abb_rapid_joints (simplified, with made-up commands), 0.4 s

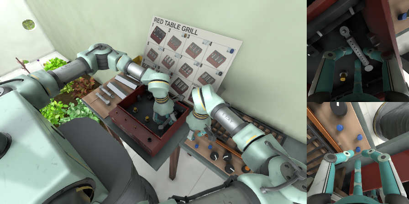R joints 82 37 -92 104 -130 102 93, 486 -172 56, 0 0 -100, -53 85 0, 23, tips 0 -20 146, 17 10 147, -17 9 146. L joints 83 14 -97 97 -126 89 -32, 468 -25 40, 3 -13 -99, -1 -99 13, 32, tips 0 24 147, 21 -12 147, -21 -12 147. Torso joints 400. Base. Camera 147 -286 676, 44 47 -77, 67 -74 -7
T_ROB_R: MoveAbsJ [82.5,37.2,-92.5,103.8,-129.6,102.3,93.5], v10, fine, tool0;
T_ROB_R: g_MoveTo 23.1;
T_ROB_R: Set_thumb [0.0,-19.6,146.5];
T_ROB_R: Set_index [17.1,9.6,146.5];
T_ROB_R: Set_middle [-16.9,9.5,146.4];
T_ROB_L: MoveAbsJ [82.9,14.0,-97.0,97.5,-125.7,89.1,-31.7], v10, fine, tool0;
T_ROB_L: g_MoveTo 32.4;
T_ROB_L: Set_thumb [0.0,23.7,146.6];
T_ROB_L: Set_index [20.9,-12.2,147.0];
T_ROB_L: Set_middle [-21.3,-12.3,146.6];
Set_torso [400.2];
Set_base [0.0,0.0,0.0];

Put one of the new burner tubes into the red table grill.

T_ROB_R: g_MoveTo 23.2;
T_ROB_R: Set_index [17.3,9.6,146.5];
T_ROB_R: Set_middle [-17.1,9.4,146.3];
T_ROB_L: MoveAbsJ [85.6,14.0,-96.0,98.5,-124.0,91.0,-31.9], v30, fine, tool0;
T_ROB_L: g_MoveTo 32.7;
T_ROB_L: Set_thumb [0.0,24.9,146.7];
T_ROB_L: Set_index [20.6,-12.2,147.0];
T_ROB_L: Set_middle [-21.3,-12.4,146.5];
Set_base [-0.1,-0.2,0.0];
